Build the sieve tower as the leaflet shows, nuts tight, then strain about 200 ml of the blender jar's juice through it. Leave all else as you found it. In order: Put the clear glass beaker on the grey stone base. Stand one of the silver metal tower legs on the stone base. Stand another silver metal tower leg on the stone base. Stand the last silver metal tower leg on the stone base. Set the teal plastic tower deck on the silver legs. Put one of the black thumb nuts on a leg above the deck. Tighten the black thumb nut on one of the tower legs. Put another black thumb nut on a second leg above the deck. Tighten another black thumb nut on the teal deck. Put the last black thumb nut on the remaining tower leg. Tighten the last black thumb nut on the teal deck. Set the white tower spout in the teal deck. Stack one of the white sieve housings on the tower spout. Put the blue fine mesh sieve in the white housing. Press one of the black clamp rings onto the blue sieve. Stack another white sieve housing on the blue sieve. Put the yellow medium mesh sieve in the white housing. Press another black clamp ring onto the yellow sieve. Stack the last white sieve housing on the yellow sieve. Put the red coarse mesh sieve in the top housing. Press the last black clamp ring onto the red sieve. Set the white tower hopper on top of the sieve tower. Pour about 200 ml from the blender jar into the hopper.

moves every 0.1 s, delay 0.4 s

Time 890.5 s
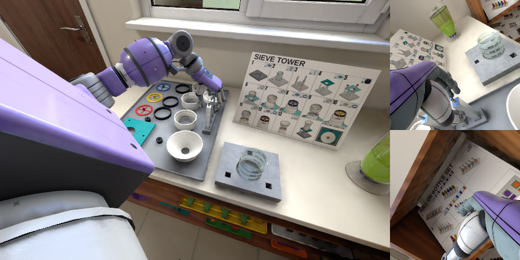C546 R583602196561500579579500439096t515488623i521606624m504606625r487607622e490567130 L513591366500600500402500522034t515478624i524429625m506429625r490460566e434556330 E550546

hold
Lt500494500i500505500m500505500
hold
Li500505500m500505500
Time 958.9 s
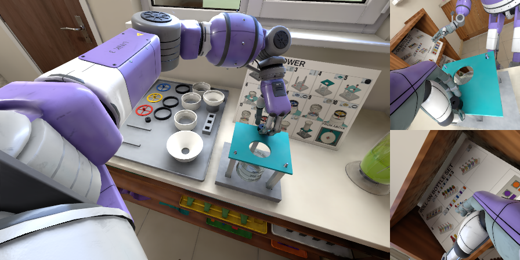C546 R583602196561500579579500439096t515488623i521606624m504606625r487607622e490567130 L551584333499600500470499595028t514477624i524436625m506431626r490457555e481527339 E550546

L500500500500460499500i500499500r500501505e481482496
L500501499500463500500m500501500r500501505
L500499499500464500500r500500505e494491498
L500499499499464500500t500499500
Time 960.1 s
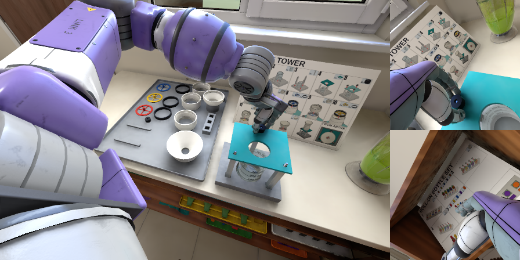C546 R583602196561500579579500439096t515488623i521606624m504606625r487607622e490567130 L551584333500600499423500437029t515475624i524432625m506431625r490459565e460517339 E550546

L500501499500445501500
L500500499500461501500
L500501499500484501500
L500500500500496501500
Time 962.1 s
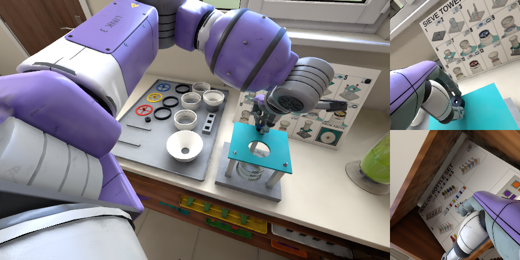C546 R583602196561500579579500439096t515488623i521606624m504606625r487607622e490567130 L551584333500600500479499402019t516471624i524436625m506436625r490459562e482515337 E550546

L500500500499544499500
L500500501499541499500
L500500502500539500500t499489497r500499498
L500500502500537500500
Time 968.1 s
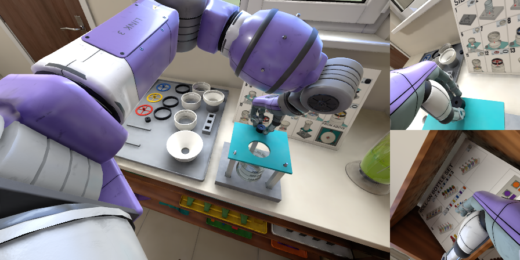C546 R583602196561500579579500439096t515488623i521606624m504606625r487607622e490567130 L551584332500600500533500406022t515473625i524436625m506436625r490460566e492515334 E550546

L500501500499554500500
L500500500500554499500r500499497
L500500500500551499500e459506501
L499501500499549500500r500499497
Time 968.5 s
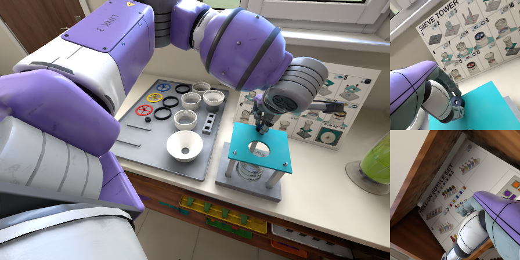C546 R583602196561500579579500439096t515488623i521606624m504606625r487607622e490567130 L551584333500600500471500404020t516470624i524436626m506436625r490460562e480514337 E550546

L500501500499543500500
L500501501499538499500
L500501502500536499500m500505498r500499499
L500501502500535499500
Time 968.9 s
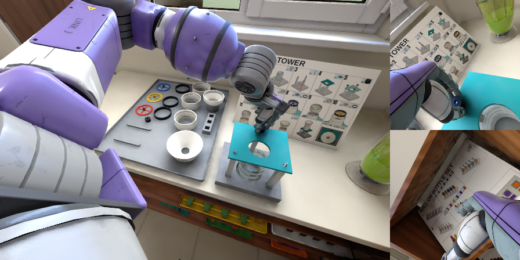C546 R583602196561500579579500439096t515488623i521606624m504606625r487607622e490567130 L551584332499600500412499452020t516471625i524436625m506436625r490459559e461516339 E550546

L500501501500536500500
L500501500500538500500
L501501500500543500500
L501501500500550500500
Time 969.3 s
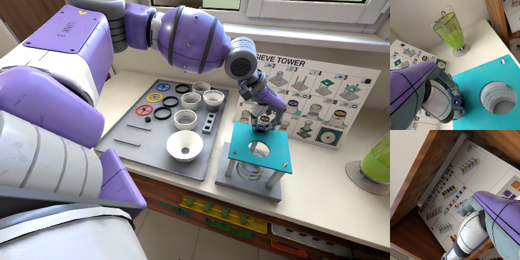C546 R583602196561500579579500439096t515488623i521606624m504606625r487607622e490567130 L551584333499600500400499506020t516471625i524436625m506436625r490458557e455518339 E550546

L501501500500554500500e545510500
L500501500500555500500
L500500499500555500500t498489497r500499499e553504492
L500501499500556500500
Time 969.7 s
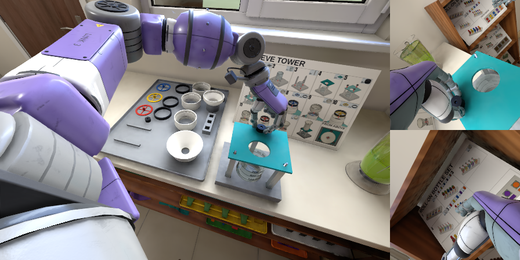C546 R583602196561500579579500439096t515488623i521606624m504606625r487607622e490567130 L551584333500600500421499562020t516471625i524436625m506436625r490458556e461524340 E550546

L501501500500557501500e555500483
L500501500501556501500
L500500500501541501500
L500501500501520501500
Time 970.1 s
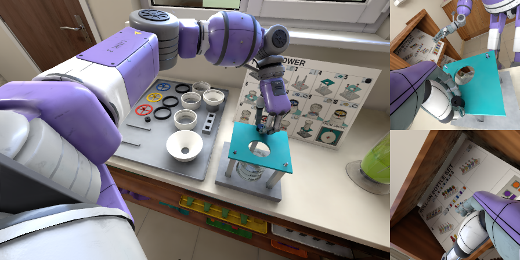C546 R583602196561500579579500439096t515488623i521606624m504606625r487607622e489567130 L551584333501600500490500599020t516471625i524436625m506436625r490457556e480527339 E550546

hold
hold
Li500505499
Lt500495499i500502500m500502500
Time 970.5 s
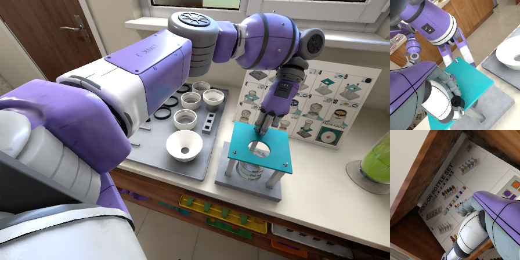C546 R582601196561500579579500439096t515488623i521606624m504606625r487607622e489566130 L551583332501600499554501584020t515471624i524436625m506436625r490457555e498527333 E550546

L500500500501495500500t500501500i499500500m500499500
L500501500501476500500i499499500e483497507
L499501500500456500500t500501500i500498500m500498500
L499501501499447500500t500502500i500497500m500498500
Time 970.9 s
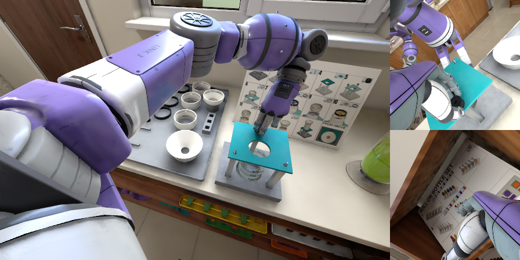C546 R582601196561500579579500439096t515488623i521606624m504606625r487607622e489566130 L551583332500600499555500584020t515471624i524436625m506436625r490457555e499527332 E550546

L499501501499444500500t500503500i500497500m500497500e447498515
L500499501500443500500m500498500
L500499500500443500500r500500501
L500499500500445500500r500501503e449492503
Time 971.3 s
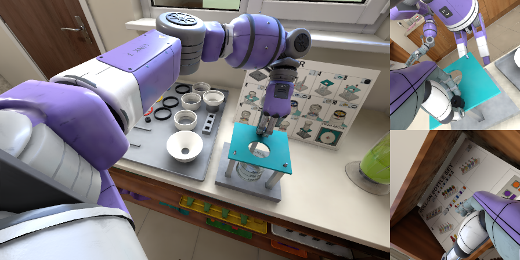C546 R583602196561500579579500439096t515488623i521606624m504606625r487607622e490567130 L551585333500600500515500599024t515472625i524434625m506434625r490457555e493528335 E550546

L499500500499445499500r500501505
Re500500500 L499500500500452499500r500501505e468483497
L500500500500460499500r500501505
L500500500500463499500r500502504e488481496
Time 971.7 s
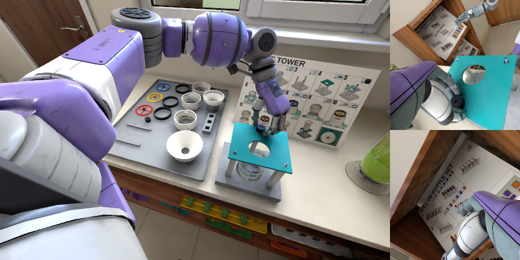C546 R583602196561500579579500439096t515488623i521606624m504606625r487607622e490567130 L551584333499600501438499578028t515475625i523432625m506431625r490457556e471526340 E550546

L500500499499464500500r500501503e493486497
L500500498499465500500e499496499
L500500499500463500500r500500501
L500500501500460500500
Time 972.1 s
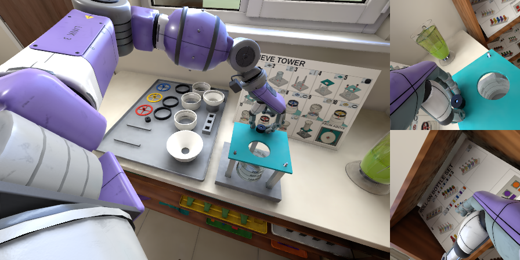C546 R583602196561500579579500439096t515488623i521606624m504606625r487607622e490567130 L551584333500600500402499522029t514475625i523432625m506431625r490459562e457520340 E550546

L501500501500456500500i500499500r500500501
L501500501501451500500
L501500501501447500500e542493499
L501500501501445500500
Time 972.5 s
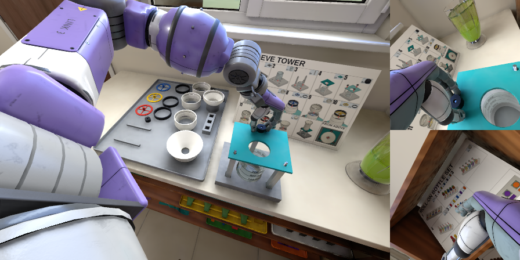C546 R583602196561500579579500439096t515488623i521606624m504606625r487607622e490567130 L551584332499600499405499469029t515475625i523432625m506431625r490460565e456516339 E550546

L501500500500445500500e552493492
L500500500500445501500
L500500500500444501500
L500501499500456501500e537506489
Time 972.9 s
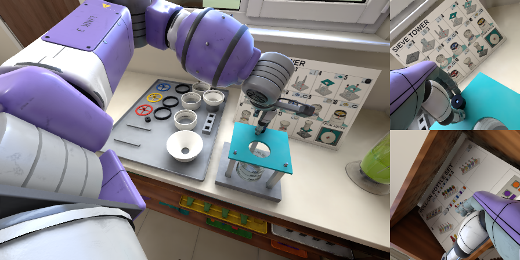C546 R583602196561500579579500439096t515488623i521606624m504606625r487607622e490567130 L551584333500600499450500413029t515475625i523431625m506431625r490459565e468515339 E550546

L500501499500477501500
hold
hold
Lr500500501
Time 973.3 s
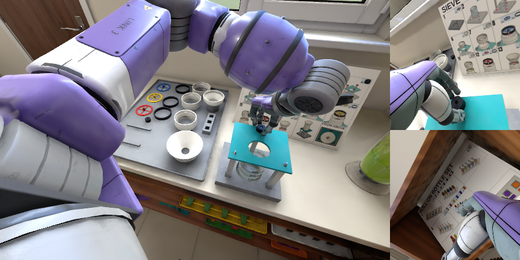C546 R583602196561500579579500439096t515488623i521606624m504606625r487607622e490567130 L551584333501600500527500404029t515475625i523431625m506431625r490459565e488515335 E550546

hold
Lt500496500i500502500m500503500
L500500500500501500500t500494500i500505500m500505500
L500500500500502500500t500494500m500505500
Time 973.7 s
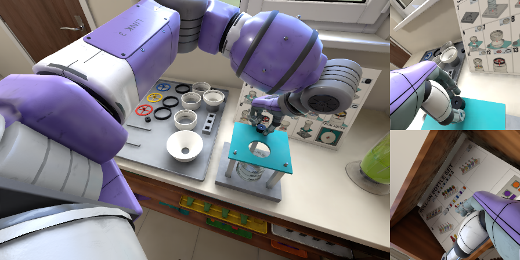C546 R583602196561500579579500439096t515488623i521606624m504606625r487607622e490567130 L551584333500600500537500407029t515475625i523431625m506431625r490459566e493515334 E550546

Lt500494500i500505500m500505500
L500501500500501500500t500499500i500503500m500500499
L500501500500502500500t501494498i500502499m500502499r500500499
L500501500500506500500t501489497i499503499m500504498r500500497
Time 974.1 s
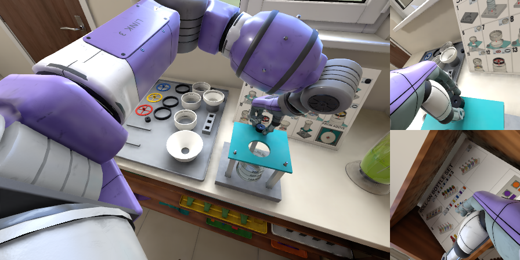C546 R583602196561500579579500439096t515488623i521606624m504606625r487607622e490567130 L551584333500600500536500407023t515472625i524434625m506435625r490459566e493515334 E550546

L500501501500523500500t501486496i499504498m500506498
L500500501500543500500i499505498r500500497e468496509
L499500500500553500500i499506498r500500497
L499500500500555500500t499488497e449500510
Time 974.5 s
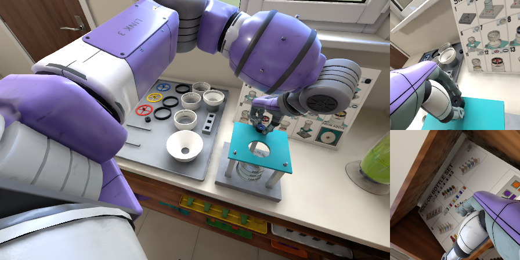C546 R583602196561500579579500439096t515488623i521606624m504606625r487607622e490567130 L551584333500600500533500406021t515471625i524436625m506436625r490459566e492515334 E550546

L500500500500555499500r500500497
L500500500500555499500e449506504
L500500500500552499500t498489497i500506499r500499497
L500500500500549500500
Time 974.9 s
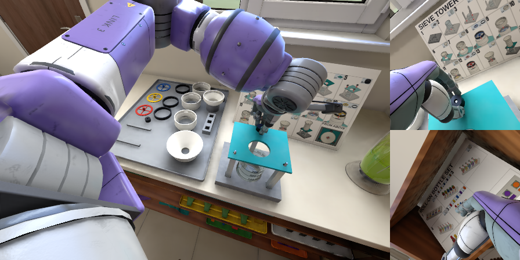C546 R583602196561500579579500439096t515488623i521606624m504606625r487607622e490567130 L551584333500600499472499404019t516470624i523435625m507436625r490459562e480515337 E550546

L500500501499543500500e480502499
L500500501499538499500r500499498
L501500501500536499500
L500500501500536499500
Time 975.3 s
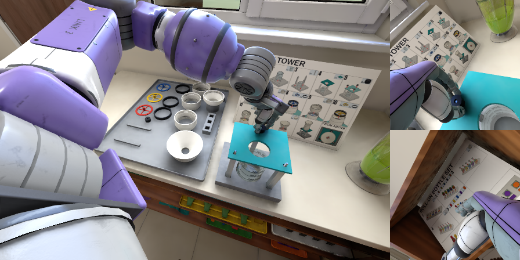C546 R583602196561500579579500439096t515488623i521606624m504606625r487607622e490567130 L551584332499600500413499451019t516470625i524436625m507436625r490459558e460517339 E550546

L500500501500537499500
L501500500500537499500
L501500500500543500500
L500500500500550500500
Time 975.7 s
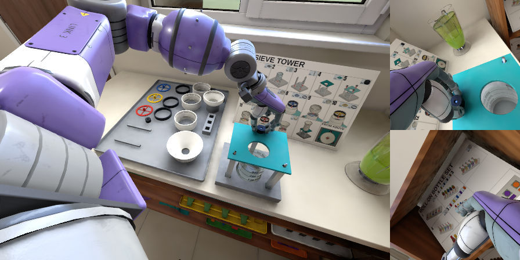C546 R583603196561500579579500439096t515488623i521606624m504606625r487607622e490567130 L551585333499600500400499507019t515470625i524436625m507436625r490458556e455519339 E550546

L500500499500553500500e543510500
L501500499500556500500
L501500500500555500500e555505492
L500500499500555500500
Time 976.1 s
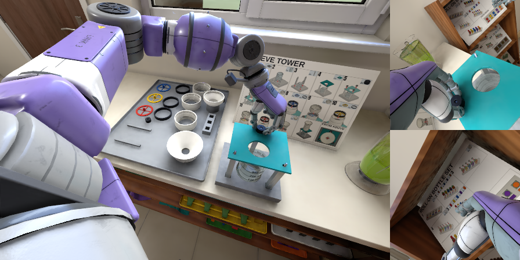C546 R583603196561500579579500439096t515488623i521606624m504606625r487607622e490567130 L551585333500600500421500561019t516470625i524436625m507436625r490458556e461524340 E550546

L500500499501556500500e551498484
L500500500501556500500
L500500500501541501500
L500499500501519501500
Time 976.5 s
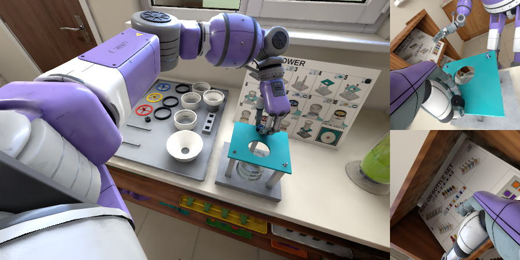C546 R583602196561500579579500439096t515488623i521606624m504606625r487607622e490567130 L551584333501600499490501599019t515470625i524436625m507436625r490458556e480528339 E550546

hold
hold
hold
hold
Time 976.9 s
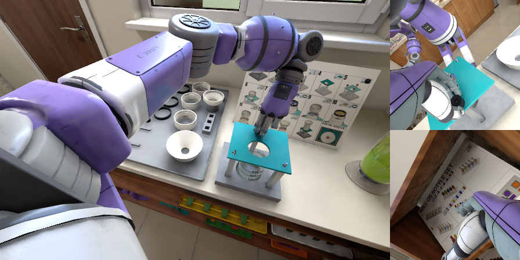C546 R583602196561500579579500439096t515488623i521606624m504606625r487607622e489567130 L551584332500600498553501585019t515470625i524436625m507436625r490458556e498528333 E550546

L500500500t499492498i499504499m500504499
L500500500501495500500t500498500i500501500m500501500
L500500500501476500500t500501500i500499500m500499500e483499508
L500500500500457500500t500501500i500498500m500499500
